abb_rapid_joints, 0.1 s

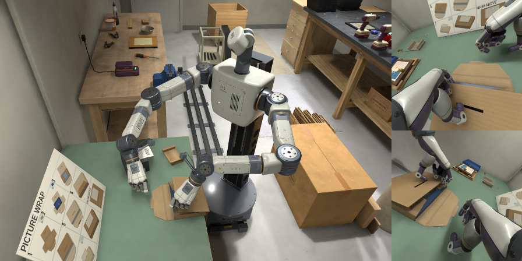R joints 81 16 -85 48 115 -54 -32, 697 -15 913, -15 21 -97, 56 82 9, 29, tips 16 17 107, 16 77 107, 6 43 74, -10 40 66, -22 39 59. L joints 84 40 -90 89 67 -60 58, 647 148 917, -12 -17 -98, -99 2 12, 31, tips 16 -15 107, 15 -80 109, 6 -43 74, -10 -40 66, -21 -39 60. Torso joints 666. Camera 1154 628 1900, -59 -49 -64, -66 75 4
T_ROB_R: MoveAbsJ [80.6,16.2,-84.8,48.2,114.8,-54.2,-31.8], vmax, fine, tool0;
T_ROB_R: g_MoveTo 28.7;
T_ROB_R: Set_thumb [15.9,16.7,107.1];
T_ROB_R: Set_index [16.0,77.5,107.5];
T_ROB_R: Set_middle [6.0,43.5,74.3];
T_ROB_R: Set_ring [-10.0,40.2,65.6];
T_ROB_R: Set_little [-21.6,39.1,59.3];
T_ROB_L: MoveAbsJ [84.4,39.9,-90.1,89.0,66.6,-60.1,57.9], vmax, fine, tool0;
T_ROB_L: g_MoveTo 30.9;
T_ROB_L: Set_thumb [16.3,-15.5,107.4];
T_ROB_L: Set_index [15.4,-79.7,108.6];
T_ROB_L: Set_middle [6.0,-43.1,74.0];
T_ROB_L: Set_ring [-10.0,-40.2,66.3];
T_ROB_L: Set_little [-21.3,-39.2,59.9];
Set_torso [666.3];

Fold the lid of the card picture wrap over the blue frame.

T_ROB_R: MoveAbsJ [80.2,14.9,-83.2,45.5,115.4,-56.6,-38.5], vmax, fine, tool0;
T_ROB_R: g_MoveTo 30.2;
T_ROB_R: Set_thumb [15.9,15.4,107.2];
T_ROB_R: Set_index [15.6,78.9,107.9];
T_ROB_R: Set_middle [6.0,44.1,74.1];
T_ROB_R: Set_ring [-9.9,40.3,65.6];
T_ROB_R: Set_little [-21.4,39.3,59.3];
T_ROB_L: MoveAbsJ [84.3,40.6,-90.5,87.2,70.7,-58.5,45.3], vmax, fine, tool0;
T_ROB_L: g_MoveTo 30.2;
T_ROB_L: Set_thumb [16.5,-15.2,107.6];
T_ROB_L: Set_index [12.5,-77.5,108.2];
T_ROB_L: Set_middle [6.8,-43.2,74.3];
T_ROB_L: Set_ring [-10.0,-40.1,65.5];
T_ROB_L: Set_little [-20.6,-38.7,60.1];
